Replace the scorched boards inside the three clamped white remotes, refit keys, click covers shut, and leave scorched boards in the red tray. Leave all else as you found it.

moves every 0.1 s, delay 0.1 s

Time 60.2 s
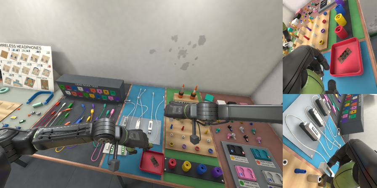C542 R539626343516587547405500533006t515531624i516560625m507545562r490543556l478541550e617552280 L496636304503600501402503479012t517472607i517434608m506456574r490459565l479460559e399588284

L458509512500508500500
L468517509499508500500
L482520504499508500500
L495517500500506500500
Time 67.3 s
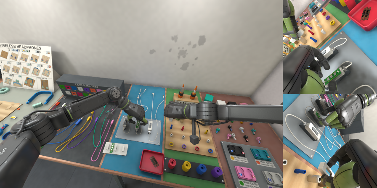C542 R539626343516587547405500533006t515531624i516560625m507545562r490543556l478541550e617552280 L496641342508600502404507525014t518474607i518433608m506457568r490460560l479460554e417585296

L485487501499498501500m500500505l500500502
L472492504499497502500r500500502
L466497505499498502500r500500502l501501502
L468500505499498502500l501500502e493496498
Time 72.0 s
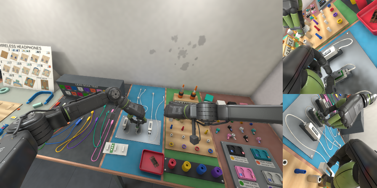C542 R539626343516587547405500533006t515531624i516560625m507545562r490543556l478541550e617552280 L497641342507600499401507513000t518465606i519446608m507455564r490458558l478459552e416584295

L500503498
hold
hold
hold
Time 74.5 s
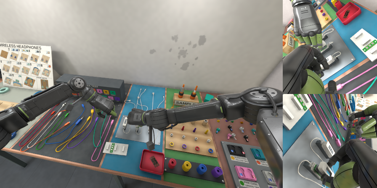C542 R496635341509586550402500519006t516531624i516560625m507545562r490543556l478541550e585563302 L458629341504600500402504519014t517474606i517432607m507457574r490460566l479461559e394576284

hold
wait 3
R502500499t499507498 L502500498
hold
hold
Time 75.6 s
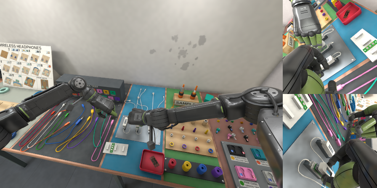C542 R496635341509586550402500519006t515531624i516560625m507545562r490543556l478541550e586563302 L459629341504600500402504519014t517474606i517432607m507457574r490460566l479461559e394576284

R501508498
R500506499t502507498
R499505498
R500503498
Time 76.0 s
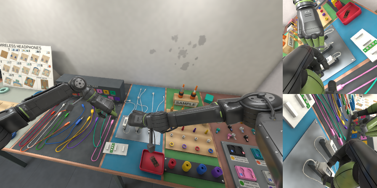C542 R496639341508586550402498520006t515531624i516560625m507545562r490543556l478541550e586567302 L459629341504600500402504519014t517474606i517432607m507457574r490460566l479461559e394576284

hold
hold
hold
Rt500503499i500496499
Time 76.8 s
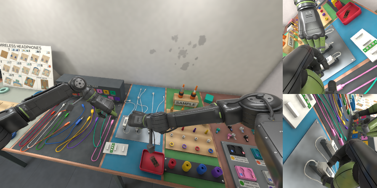C542 R496639341508586550402498520008t515530624i516561626m507545562r490543556l478541550e586568302 L459629341504600500402504519014t517474606i517432607m507457574r490460566l479461559e394576284

R501493498t500496501i500507500m500499507r500497503l500499503
R506488497m500499506r500498506l501498506
R514487495499500499500m500500506r500499504l500500504
R530492493i499500500m499500506l500500502
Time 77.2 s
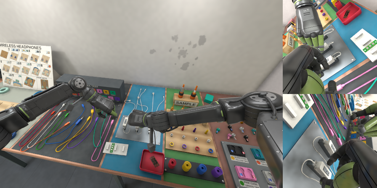C542 R497636340508586550402498520017t515525625i516569625m507544568r490540559l478540554e587566301 L459629341504600500402504519014t517474606i517432607m507457574r490460566l479461559e395576284

R541499491499499499500r500500502l500500502
R535508492
R521514494m500500501r500500502
R509514496499500499500r500500502l500500502 L500500499
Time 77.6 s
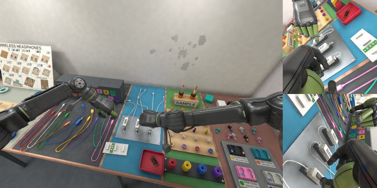C542 R511635338509586550402499519017t515525625i515569625m506543573r490540563l478540557e599562296 L459629341504600500402504519014t517474606i517432607m507457574r490460566l479461559e394576284

R502509499r500500502
R500505499r500500502l501500501
Rl501500501
hold
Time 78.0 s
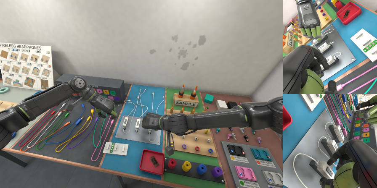C542 R513640338510587549402500519016t515525625i515569625m506543574r490540565l478540559e600564294 L459629341504600500402504519014t517474606i517432607m507457574r490460566l479461559e395576284

hold
hold
hold
R499500498
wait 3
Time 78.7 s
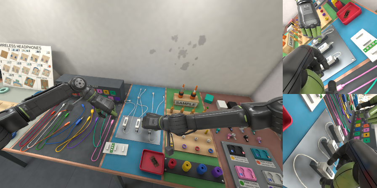C542 R513639338510587549402500519016t515525625i515569625m506543574r490540566l479540560e600564294 L459629341504600500402504519014t517474606i517432607m507457574r490460566l479461559e394576284

R500501499t500507500i500495500
R500501499501500500500
Rt500506500i500494500
Ri501494500
Rt500500499i501494500
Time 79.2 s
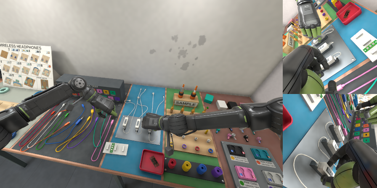C542 R513640338510586549402500519008t515530625i515564626m506543574r490540566l479540560e600565294 L459629341504600500402504519014t517474606i517432607m507457574r490460566l479461559e394576284

Rt500500499i501494500
Rt501509498i501494498
Rt502523493i503481492m500500498r500500498l500500498
Rt504535486i506471485m500500497r500500497
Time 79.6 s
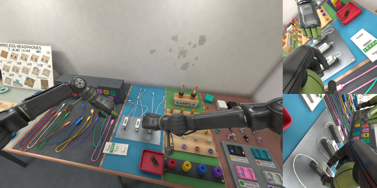C542 R513640338510586550402500519005t515531625i516560626m506543574r490540566l479540560e600565294 L459629341504600500402504519014t517474606i517432607m507457574r490460566l479461559e394576284

Rt504537482i506467482m500500497r500500497l501500497
R500498498i507467482m500500497r500500497
R500496498m500500497r500500497l501500498
R500493498m500500497r500500497l500500498
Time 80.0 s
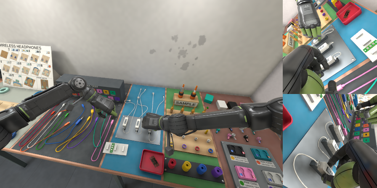C542 R513639338509586549402500519003t515533624i516559625m506544570r490540562l479540556e600565294 L459629341504600500402504519014t517474606i517432607m507457574r490460566l479461559e394576284

R500493498t505535483m500500497r500500497l500500498
R500492498
R500491498m500500497r500501497l500501498
R500494498
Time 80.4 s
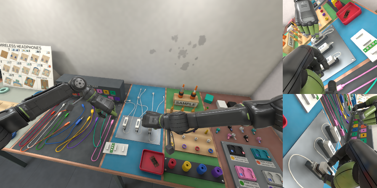C542 R513636338510586550402500519003t515533624i516559625m506544567r491540559l479540554e601562294 L459629341504600500402504519014t517474606i517432607m507457574r490460566l479461559e394576284

Rm500500497l500501498
hold
Rm500501498r499501499l500501499
R502499499t505532485i506469484l500501499 L502500498
R508494499500501500500t504526490i505475489r499502499 L509500498
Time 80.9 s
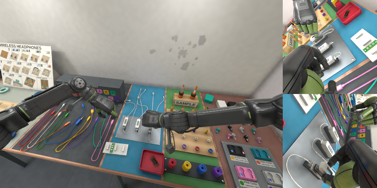C542 R513635338510586549402500519003t515533624i516559625m506544563r490541557l479541552e601561294 L459629341504600500402504519014t517474606i517432607m507457574r490460566l479461559e394576284

R516489500500502500500t503521493i503480492 L519501497
R531488501500503500500t502518494i503483493 L532502497
R544489501500504500500t502516495i503485495 L542503497e526502519
R551491502500505500500t502514496i502487496 L548503496
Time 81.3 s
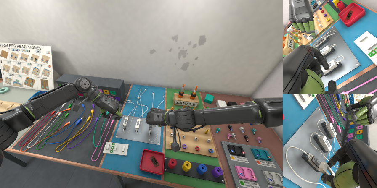C542 R520631338511586549402500522005t515532624i516560625m506545563r490543556l478542551e607557290 L466629341504600500402504519014t517474606i517432607m507457574r490460566l479461559e398577287

R551492502500504500500t502513496i502488496 L549503496
R550494502499504500500t502512497i502488496 L549504496500500500500
R546495502499504500500t501511497i501489496e515481479 L548505496
R536496501500504499500e506483488 L549505496
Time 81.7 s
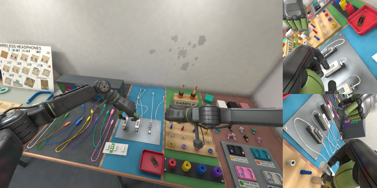C542 R542627340514587548404500528005t515532624i516560626m506545563r490543556l478542551e619551276 L487631340503600499402503519014t517474606i517432607m507457574r490460566l479461559e409579294

R525497501500503499500t501511497i501490497e501487495 L548506497
R512500499e498491502 L542511497
R503499499500501500500t501510497e495495507 L536513497
L521515497
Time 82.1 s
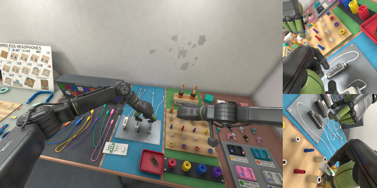C542 R554626341516587547405500532005t515532625i515560626m506545563r490543556l478542551e623546270 L507634339503600499402503519014t517474606i517432607m507457574r490460566l479461559e424581300

R498501498i502490497 L509514497
L501508498
hold
hold
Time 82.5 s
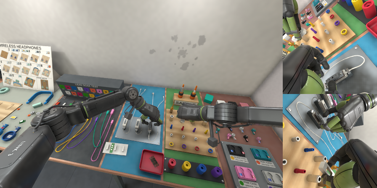C542 R554626341516587547405500532005t515532624i516560626m506545563r490543556l478542551e623546270 L514640339503600499402503519014t517474606i517432607m507457574r490460566l479461559e430584300

hold
hold
L498500498
R498501498 L497499498
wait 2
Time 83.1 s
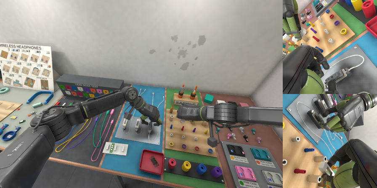C542 R554626341516587547405500532005t515532624i516561626m506545563r490543556l478542551e623546270 L513640339503600499402503519014t517474606i517432607m507457574r490460566l479461559e429584300

hold
L499504498t500495500i500504500
L499508498
L499507498i500504501
L499503499t500498500i500505501
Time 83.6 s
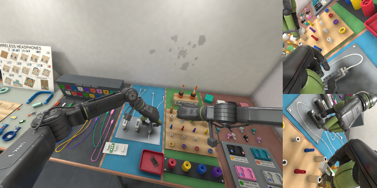C542 R554626341516587547405500532005t515532624i516561626m506545563r490543556l478542551e623546270 L513642339503600499402503519008t517470607i518436607m507457574r490460566l479461559e429585300

Li501505500
L499500498t500498500i501506500
Lt500497500i501506500
R499500498 Lt500497500i500505500
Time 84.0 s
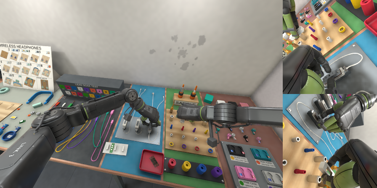C542 R554626341516587547405500532005t515532624i516561626m506545563r490543556l478542551e623546270 L513642339503600499402503519003t517467607i519442608m507457574r490460566l479461559e430585300

Lt500500499i500501499
Lt501499498i501503497m500500499r500500499
Lt501497498i501504497m500500497r500500497l500500498
hold
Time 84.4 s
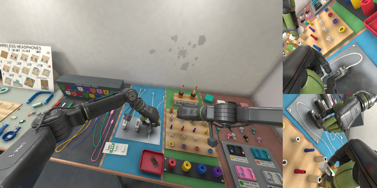C542 R554626341516587547405500532005t515532624i516561626m506545563r490543556l478542551e623546270 L513642339503600499402503519002t518467606i519443608m507457574r490460565l479461559e429585300

L499499498m500500497r500500497l501500497
L499498498t500497498m500500497r500500497
L499496498i501505498m500500497l501499498
L499494498m500500497r500500497l500500498
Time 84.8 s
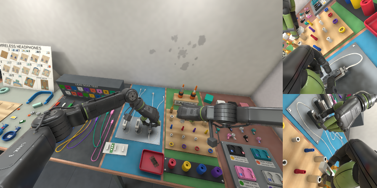C542 R554626341516587547405500532005t515532624i516561626m506545563r490543556l478542551e623546270 L513642339503600499402503519001t518467606i519443608m507457570r491460561l479461556e429585300

L499493498
L498492499m500500497r499499498l500499498
L491494500
L483498501e496498500
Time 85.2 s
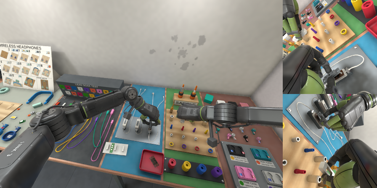C542 R554626341516587547405500532005t515532624i516561626m506545563r490543556l478542551e623546270 L513639339503600500402503519001t518466606i519443609m507456566r490460559l479460553e429584300

L473500503m500499499r500499499l500499499e489498498
L466499504e485499496
Rt501509498 L468500503
L477501502
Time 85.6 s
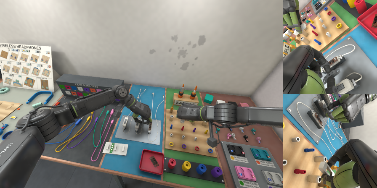C542 R554626341516587547405500532005t515532624i516561626m506545563r490543556l478542551e623547270 L501639341503600500402503519002t518466606i519443609m507456565r490459558l478459552e421582299

L488503500
L496504499
L499503499
hold
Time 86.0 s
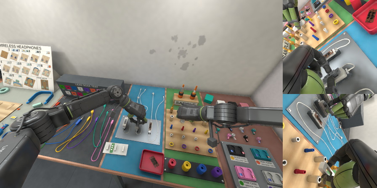C542 R554626341516587547405500532006t515532625i516560626m506545563r490543556l478542551e623547270 L497640342503600499402503519002t518466606i519443609m507456565r490458558l478459552e418583297

hold
hold
L500500498t499499499i500503498
Lt499500500i500501500
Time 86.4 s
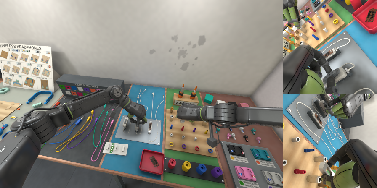C542 R554626341516587547405500532006t515532625i516560626m506545563r490543556l478542551e623547270 L497640342503600499402503519002t518466606i519443609m507456565r490458558l478459552e418583297

Lt500502500i500498500
L499499498t500505502i500495500
L499496498t500509501i499489500m500500502r500500502l500500502
L500493498t500506500i499491499m500501505r500502503l500500503
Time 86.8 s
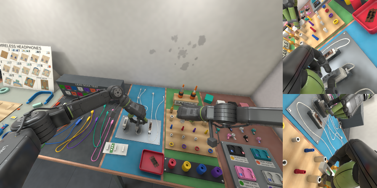C542 R554626341516587547405500532006t515532625i516560626m506545563r490543556l478542551e623546270 L497640342503600499402503519007t518470607i519440609m507456565r490458558l478459552e418583297

L505491497t499502499i499495499m500500506r500501506l500500503
L511491496m499500506l501502504
L523494494
L532499492m500500503r500500502l500501503
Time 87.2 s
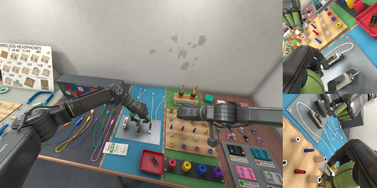C542 R554626341516587547405500532006t515532625i516560626m506545563r490543556l478542551e623547270 L500636341503600499402503519014t517474607i517433608m506456572r490460564l479460557e419582298

L532505493r500500502l500500502
L526510494e527503506
L514512495
L504511497
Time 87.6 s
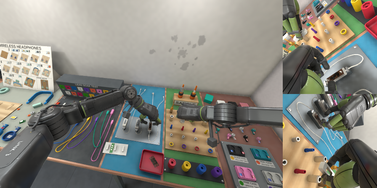C542 R554626341516587547405500532006t515532625i516560626m506545563r490543556l478542551e623547270 L513639339503600499402503519014t517474607i517432608m506456574r490460566l479461559e428583300

L499507498500501500500
L498503498
hold
hold
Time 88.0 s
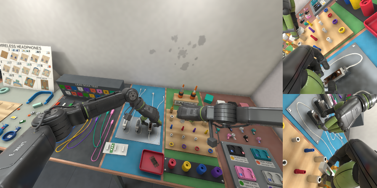C542 R554626341516587547405500532006t515532625i516560626m506545563r490543556l478542551e623547270 L513642339503600499402503520014t517474607i517432608m506456574r490460566l479461559e430584300

L499502499501499500500t500495500i500505500
L499504499
L499503498i501505500
L499501498i501505500
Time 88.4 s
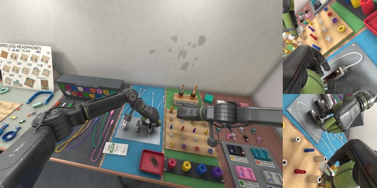C542 R554626341516587547405500532006t515532625i516560626m506545563r490543556l478542551e623547270 L513643339503600500402503519008t517470607i518437608m507456574r490460566l479461559e430585300

Lt501499500i501505500
Lt500498500i500505500
L499500498t500497500i500505500
Lt500496500i500505500
